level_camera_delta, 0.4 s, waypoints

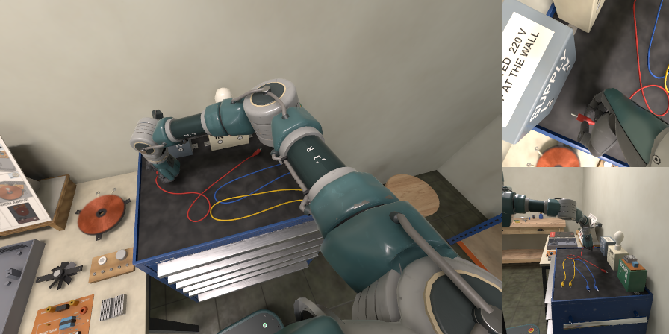R -314 572 425, -70 71 6, 71 69 16, 1, tips 17 35 106, 18 57 107, 6 45 63, -10 43 56, -22 42 51. Base. Head -25 52. Camera 1562, 0 79 62, 100 0 0

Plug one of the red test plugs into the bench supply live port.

R494499525499505500499t501506497i501494497m500500500r500500500l500500500
